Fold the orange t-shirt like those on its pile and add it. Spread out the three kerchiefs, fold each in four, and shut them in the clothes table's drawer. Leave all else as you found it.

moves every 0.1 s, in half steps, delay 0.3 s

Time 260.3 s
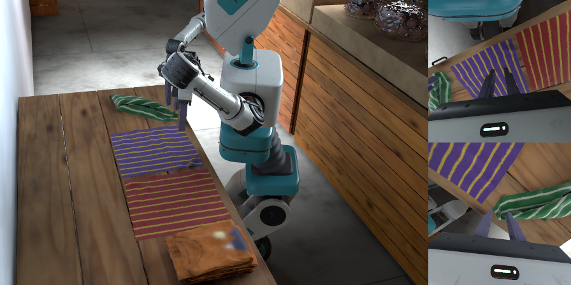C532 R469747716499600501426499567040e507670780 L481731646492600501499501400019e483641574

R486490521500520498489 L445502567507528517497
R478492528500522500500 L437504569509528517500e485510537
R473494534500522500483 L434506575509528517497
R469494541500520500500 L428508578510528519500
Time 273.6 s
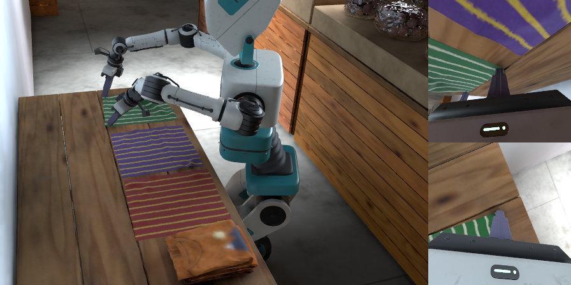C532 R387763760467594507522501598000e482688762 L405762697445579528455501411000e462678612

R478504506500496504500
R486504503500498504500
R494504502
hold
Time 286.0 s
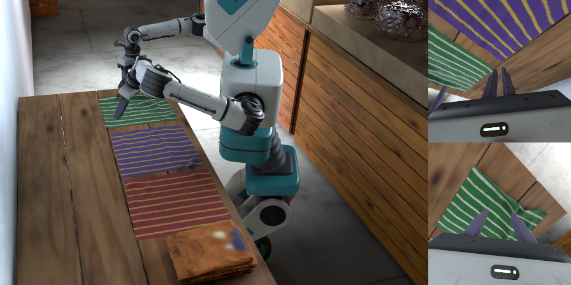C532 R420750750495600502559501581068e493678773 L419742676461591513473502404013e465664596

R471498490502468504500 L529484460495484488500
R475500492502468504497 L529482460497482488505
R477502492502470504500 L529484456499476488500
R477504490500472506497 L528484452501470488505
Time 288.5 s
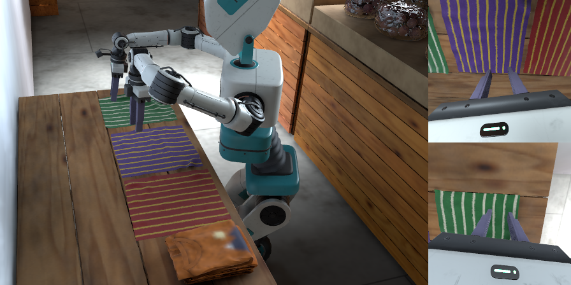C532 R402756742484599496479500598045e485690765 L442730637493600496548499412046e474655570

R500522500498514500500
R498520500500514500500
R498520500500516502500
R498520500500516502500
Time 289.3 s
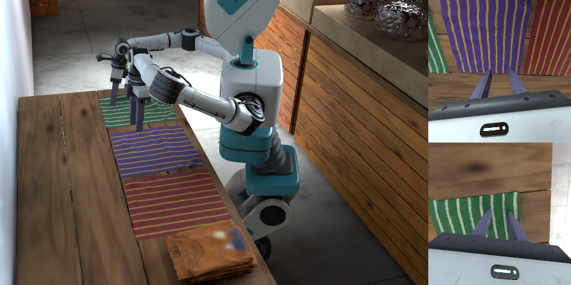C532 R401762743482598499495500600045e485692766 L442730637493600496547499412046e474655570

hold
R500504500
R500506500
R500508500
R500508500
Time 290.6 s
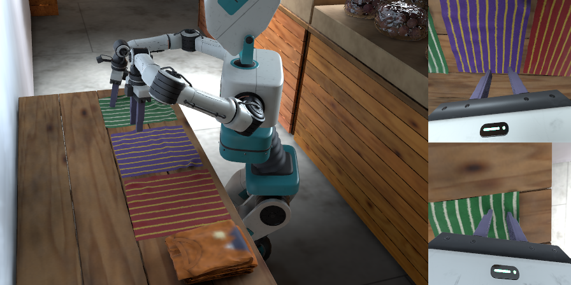C532 R401763743482598500496499600039e485693766 L442729637493600496547500412046e474655570

R502510496
R502510494498500498491
R501510492
R501510490498500498493
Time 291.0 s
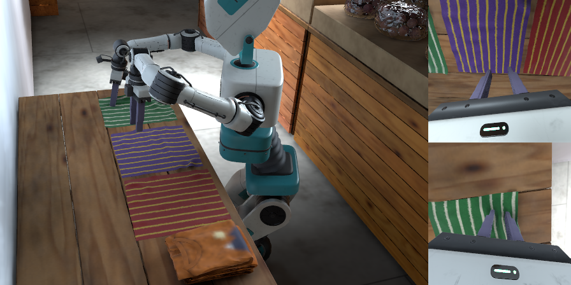C532 R401763743482598500497500600030e485693766 L442729637493600496547500412046e474655570

R501510490
R503510492500500500493
R503510492
R501508492498500498495
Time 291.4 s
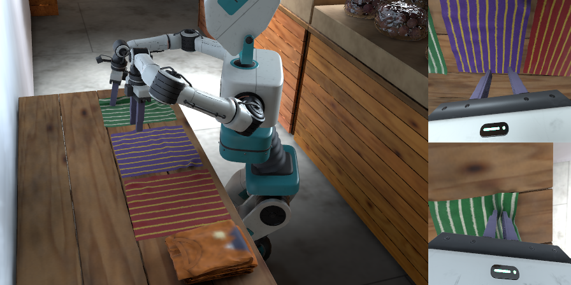C532 R401763741482598499497500600015e484693765 L442729637493600496548500412046e474655570

R501508492498498498500
R501510492
R501510492
R501510492
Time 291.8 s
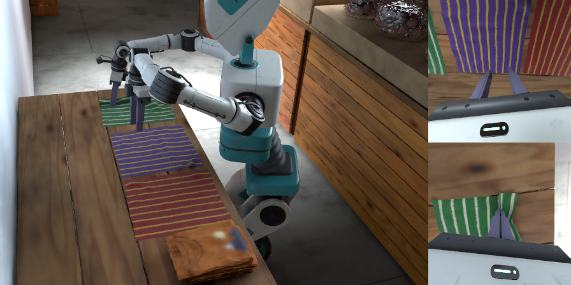C532 R401763740482598499497500600002e484693765 L442729637493600496547500412046e474655570

hold
hold
hold
R506486496510504501500
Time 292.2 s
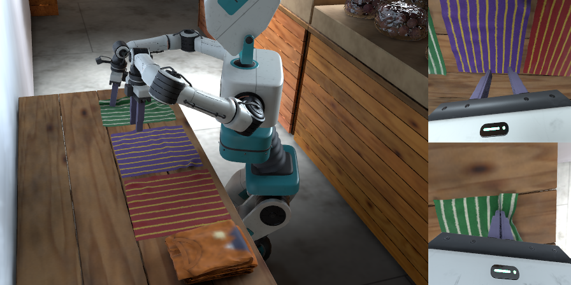C532 R401763739482598499496500600002e484693765 L442729637493600496547500412046e474655570

R509464493522506504500
R508452495529506508500
R508456497529508506500
R506462500531508506500
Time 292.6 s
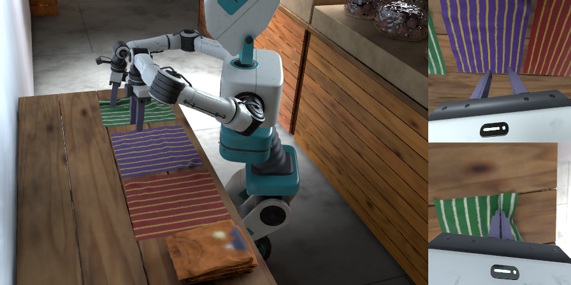C532 R402761738481598505498495600002e484690764 L442730637493600496548499412046e474655570

R502464502533508505500
R500464502533508507500
R500466502533508507500
R498468502533508507500
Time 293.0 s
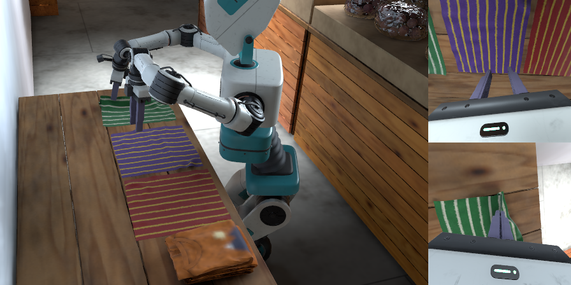C532 R404752738477593528504472596002e481684760 L442729637493600496548499412046e474655570

R498472500531508506500
R498482500518504505500
R498494502506502502500
hold
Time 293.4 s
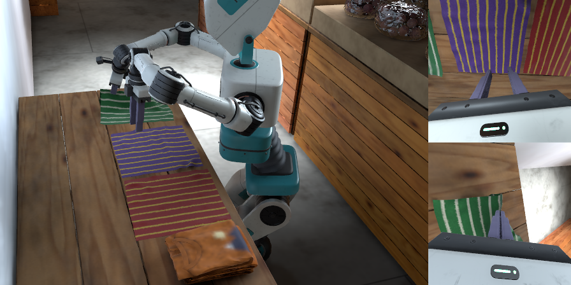C532 R403745738474582551512451586002e477680751 L442729637493600496547499412046e474655570

R500502500
hold
hold
R502516498498498498500
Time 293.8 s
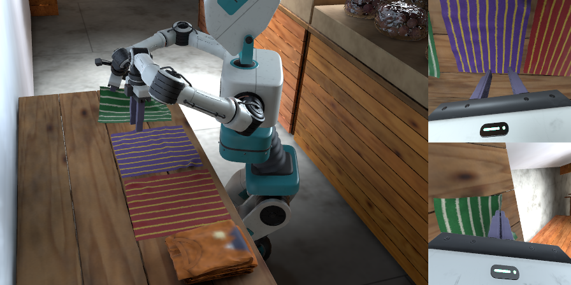C532 R403743738474579555514446583002e476680750 L442729637493600496547499412046e474655570

R502532496496496498500
R503536492492496499500
R503534486486494497500
R506532477482492495500
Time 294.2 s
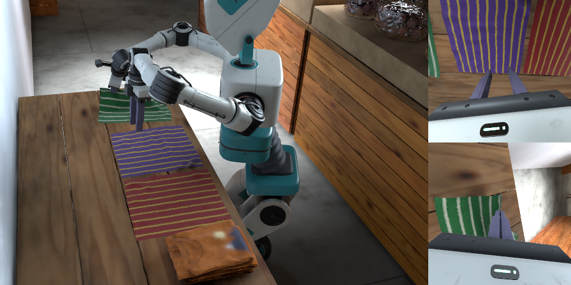C532 R403746738474580554512447584002e476681751 L442729637493600496547499412046e474655570

R508532473478492496500
R508530475473492494500
R507526481471492492500
R507524483471492492500
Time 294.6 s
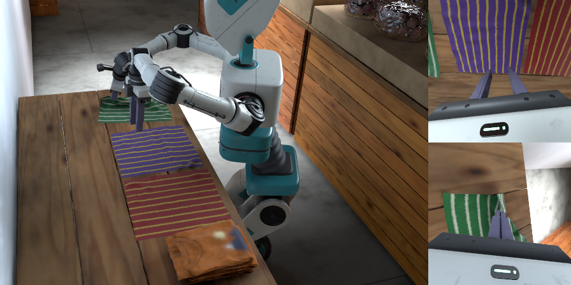C532 R405754733474587542507459591002e478684755 L442729637493600496547500412046e474655570

R507522483469492492500
R505520486469494490500
R503516490471494492500
R502510494482496495500
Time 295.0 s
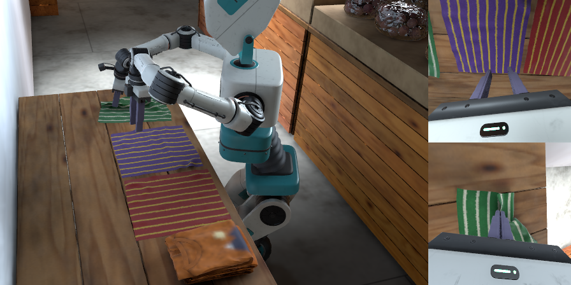C532 R406759729477595520499479598002e481688761 L442729637493600496547500412046e474655570

hold
R500500498
hold
R500500502502500500500
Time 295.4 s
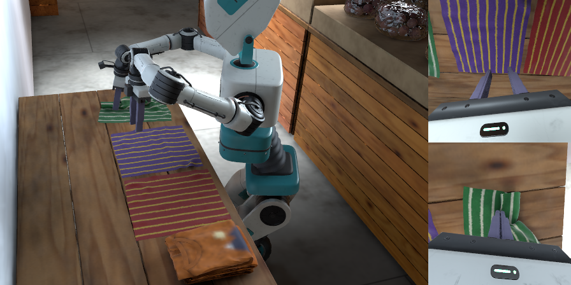C532 R406761728481598506496493600002e483690763 L442729637493600496547499412046e474655570

R497496514508500501500
R494494525514500503500
R492494531518500503500
R492494531516500503500
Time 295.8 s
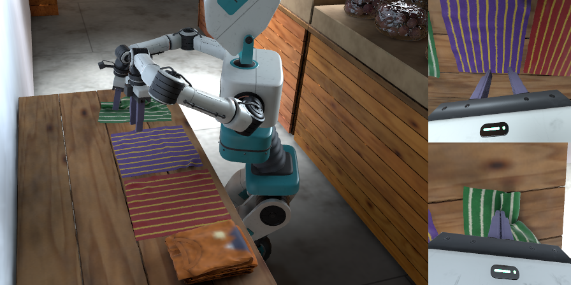C532 R406761728481598507496492600002e483690763 L442729637493600496548499412046e474655570

R492498529506500502500
R492502527496500500500
R492504527490500499500
R494504525490500499500
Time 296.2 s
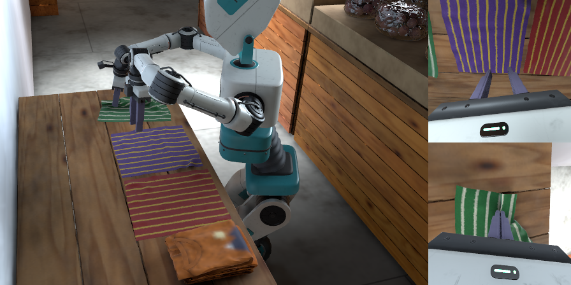C532 R405760735479596518496481598002e483689763 L442729637493600496547499412046e474655570

R494502525490500499500
R494504523488500497500
R496506522484500495500
R497508518482500495500
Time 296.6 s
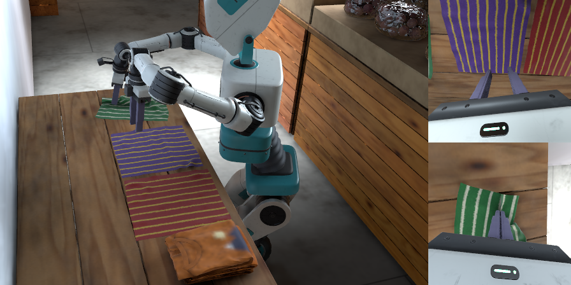C532 R403761741480597511496488599002e485690765 L442729637493600496547499412046e474655570

R497504510488500499500
R498502504496500500500
hold
hold
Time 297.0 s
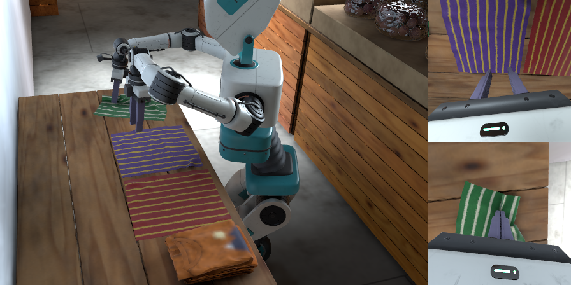C532 R402762745483598500496500600002e486692767 L442729637493600496547499412046e474655570

R500500504500500500510
R501500508500500500520
R501500510
R501502510500500500531
R499502510
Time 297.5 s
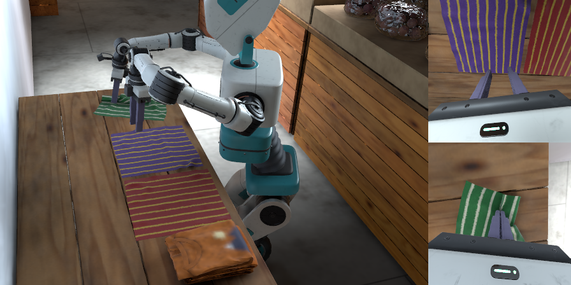C532 R402762745483598500496500600002e486692767 L442729637493600496548499412046e474655570

R499500510500500500511
R501500508
R501500510
R499500510
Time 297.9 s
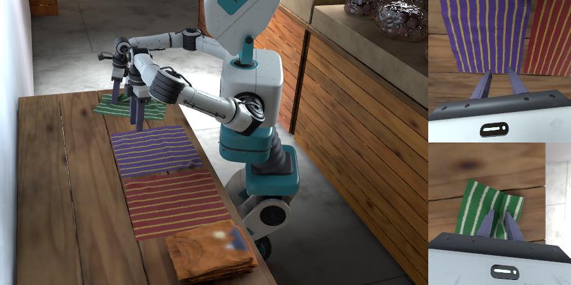C532 R402762748483598500496500600042e486692768 L442729637493600496547499412046e474655570

R499500510
R501500510
R501500510
hold
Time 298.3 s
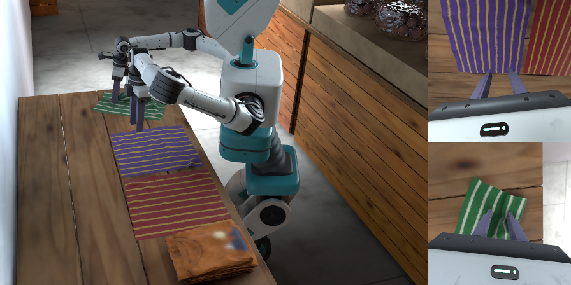C532 R402762749483598500496500600044e487693768 L442729637493600496547499412046e474655570

hold
hold
R498486498500502500500
R498472496500504500500
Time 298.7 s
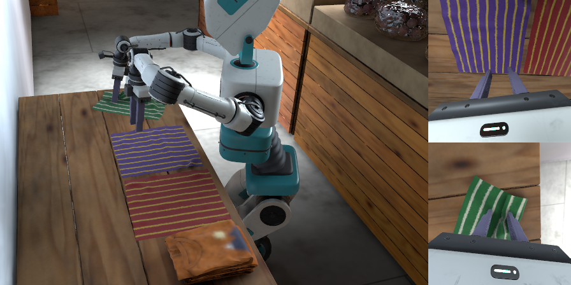C532 R402762751483598499496500600044e487693768 L442729637493600496547499412046e474655570

R498464496500506500500
R500464498500506500489
R498462504500512502500
R497462512500518506476
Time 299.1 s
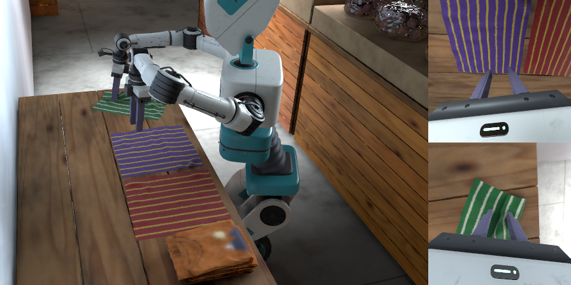C532 R402757751483598500499500600044e487691768 L442729637493600496547499412046e474655570

R494458523501522510500
R494460527501522510500
R495474516500514506500
hold
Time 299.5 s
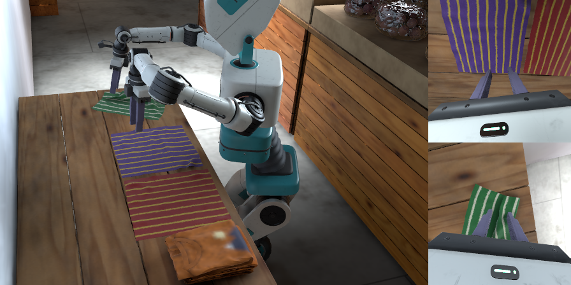C532 R401750752479598502509500600035e487688769 L442729637493600496547499412046e474655570

hold
hold
hold
hold
R515494517498512494504 L497506534506488494500
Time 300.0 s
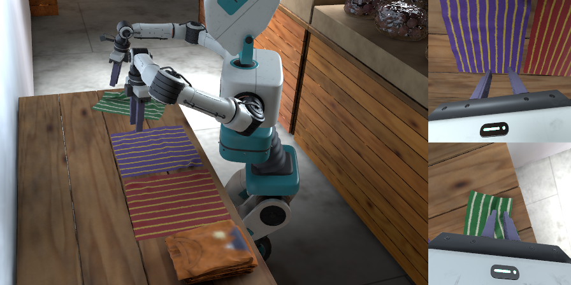C532 R400745755476597504517500599020e489686770 L442729637493600496547499412046e474655570

R533488534493524489508 L493510569511478489500
R539486539493530487500 L490514581513474487500
R541488535493530485504 L492514581513474487500
R541492533493530485500 L496516579513474487500
R541496533493530487503 L498516578515474487500e484518547
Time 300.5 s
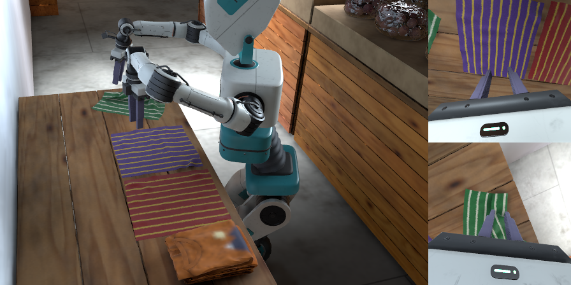C532 R406743761483599504531502595028e491685772 L440731649500600502559501419046e470658578

R540496529493528487500 L498518578515474487500
R540496527495528486504 L500518576515474487500
R540498527495530486500 L502520576515474487500
R542500527493530487500 L504520576513476489500
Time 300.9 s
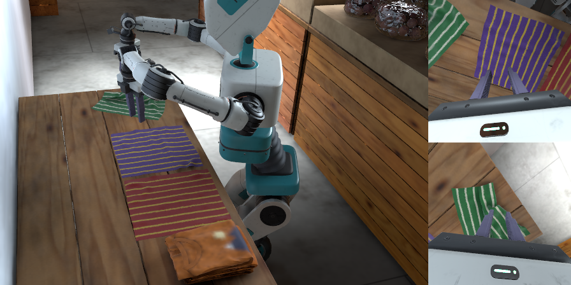C532 R415742768494600501552502585035e493684774 L440735666510599513574501433046e466662590

R542502523491528487500 L506522574513478491500
R542504521487526489503 L508522574513480493500
R542510519487526489500 L508524574514480495500
R543516517487528489500 L510526573514482495500e497520532
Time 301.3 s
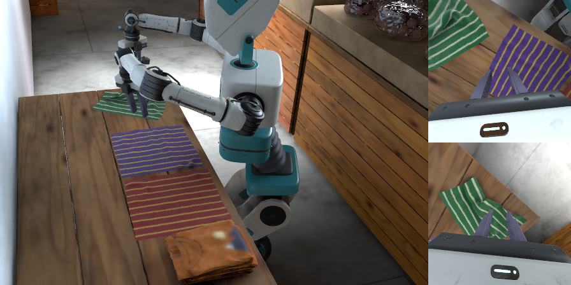C532 R424742774504600496570501572039e496684776 L440739682515596525585500447046e463668598

R543522513485526491500 L512528571514484495500e498518530
R543528513485526491503 L514530571514482495500
R543532511485526491500 L516532573514482497500
R545536506485526491500 L518534571514482497500
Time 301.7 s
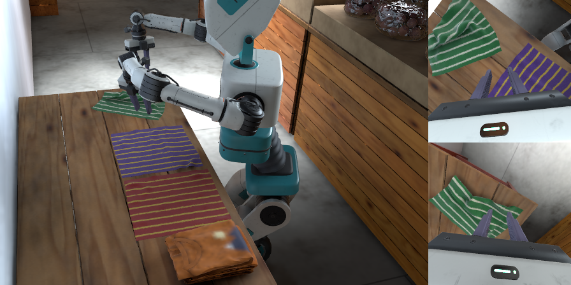C532 R433745777509598484583502556042e501687781 L443745698516592536591500460046e462673606

R545538506487526491500 L519534569514482495500
R543536507487526491500 L519532563512484495500
R526522504492516495500 L511520541508490497500
hold
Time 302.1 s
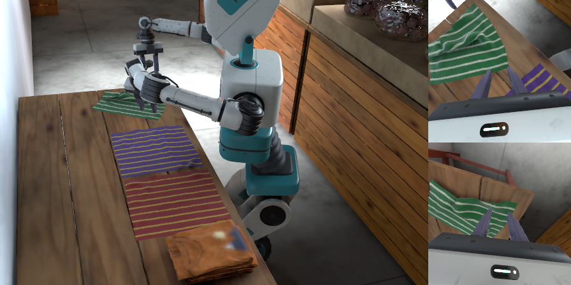C532 R442752779511596473592501540045e507690785 L446752712513588545596500471046e462677611

R500500498 L500500500
hold
hold
hold
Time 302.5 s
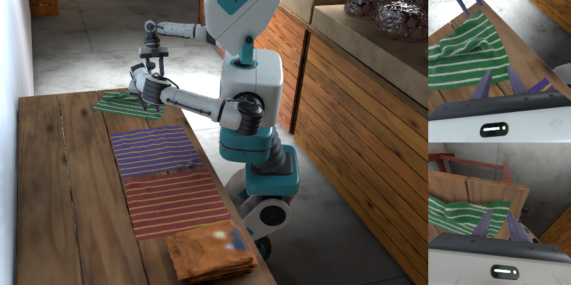C532 R446755780511594467595500531045e513693788 L448755719512586550597500477046e462681616

R500508498 L500508498
R502516498 L500518498
R502522496e502500502 L500522500500502500500
R502522496 L500520500
R500520496 L500520500
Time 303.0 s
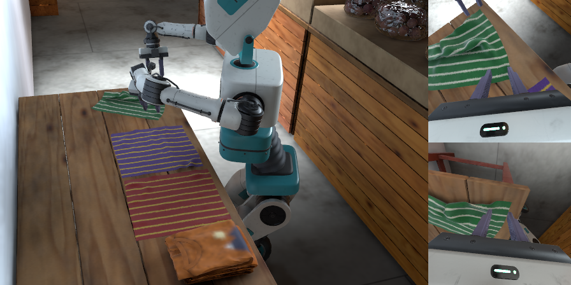C532 R446757779511594468595500531045e513693788 L448756719512586550597500477046e462682616

R502518498 L500520498502500502500
R500510498 L500512500
R500504500 L500502500500500500500
hold
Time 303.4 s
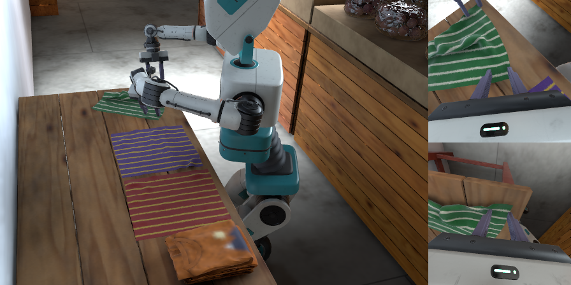C532 R447761779511594468595499531045e513694788 L448761719512586550597500476046e462685616

hold
hold
hold
hold
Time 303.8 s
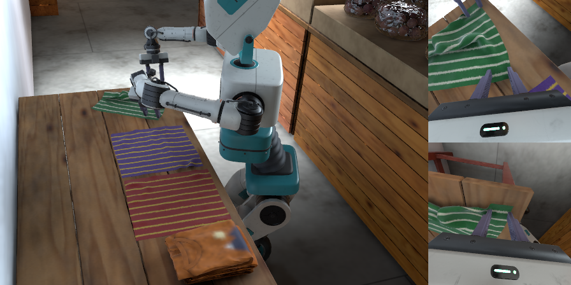C532 R447762779511594468595500531045e513694788 L448762719512586550597500476046e462685616

L500498500
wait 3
L500502500
R500504500 L500506500
R500506500 L500508502
R500506500 L500508502
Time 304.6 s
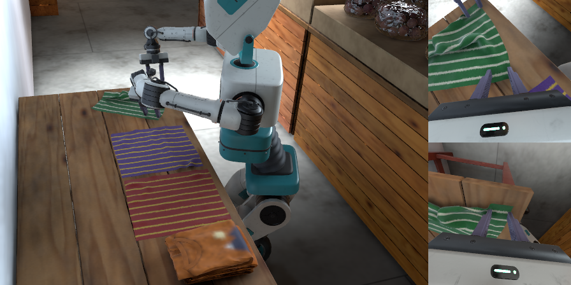C532 R447762779511594468595500531045e513694788 L448762719512586550597500476046e462685616

R500508500 L502510500
hold
R500508500500500500492 L502510500498500500490
L502510500498500500490
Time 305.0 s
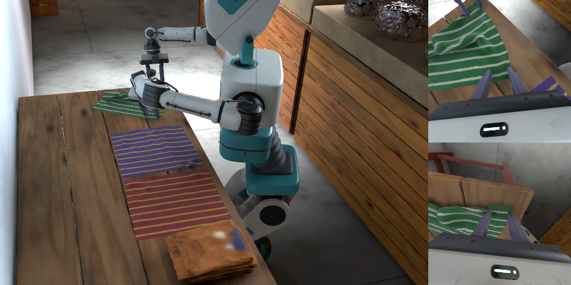C532 R447763779511594468595500531045e513694788 L448762719512585551597501476046e462685616

L502508500500500500490
hold
hold
hold
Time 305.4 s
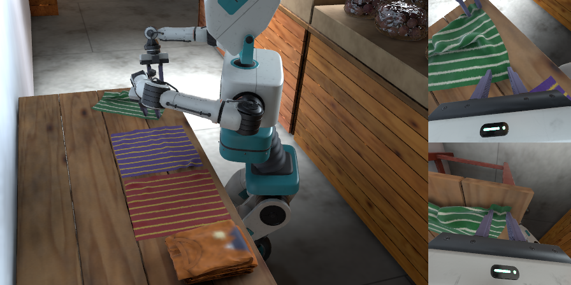C532 R447763779511594468595500531037e513694788 L448762719512585551597501476043e462685616

R498508500500500500492 L498510500498502500494
L496510500
R496508500500500500493 L496510500498500500490
L496510500498498500490
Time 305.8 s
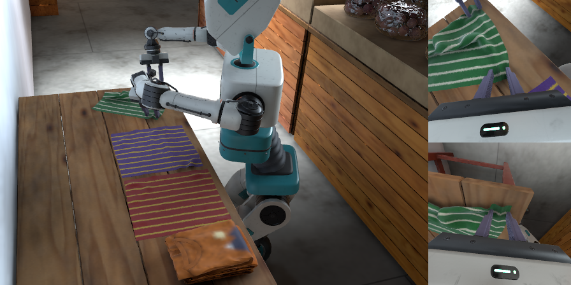C532 R447763779510594468595500531029e513694788 L448762719512585551597501476036e462686616

R496508500500500500492 L496510500498500500490
R494508498 L494510500
R494508498500500500494 L496510500500500500492
L496510500
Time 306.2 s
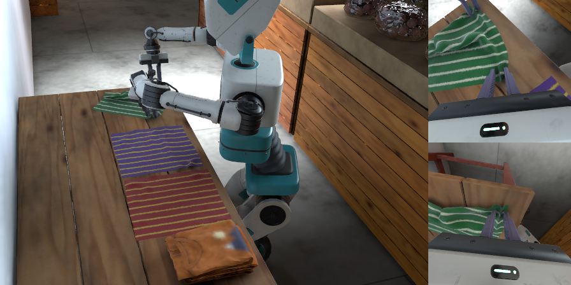C532 R446763778510594468595500531015e513694788 L448762719512585551597501476017e462686616

R496508500500500500495 L496510500498500500495
hold
R494508498 L496508500
R494510498 L494510500
